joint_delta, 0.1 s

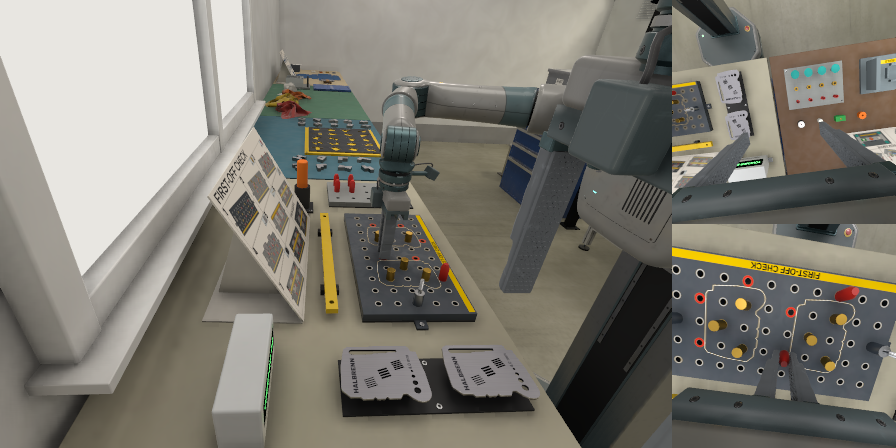R joints 89 31 -96 110 -93 84 -102, 555 -112 24, 0 0 -100, 0 100 0, 17. L joints 123 58 -101 92 108 -107 35, 570 431 313, 0 0 -100, 0 100 0, 128. Torso joints 690. Base. Camera 746 581 485, -9 -87 -49, -100 7 6

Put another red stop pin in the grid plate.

R499501499501499499500517 B500500500
